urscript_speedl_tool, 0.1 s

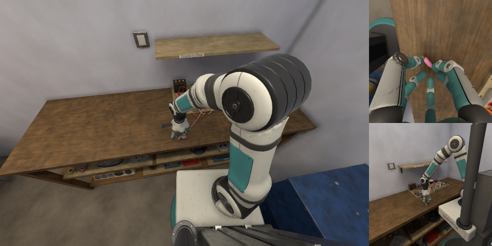R -23 676 402, 2 100 2, 67 -3 74, 38, tips 0 -36 146, 17 -5 146, 13 18 147, -13 18 146, -18 -6 146. Base. Camera 723, 0 81 58, 100 0 0

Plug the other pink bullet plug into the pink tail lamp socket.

speedl(in_tool([0.002, 0.000, 0.060, -0.02, -0.03, -0.03]), a=5)
rq_move(194)
set_thumb([0.000, 0.000, 0.000])
set_index([0.000, 0.000, 0.000])
set_middle([0.000, 0.000, 0.000])
set_ring([0.000, 0.000, 0.000])
set_little([0.000, 0.000, 0.000])
set_base([0.000, 0.000, 0.00])
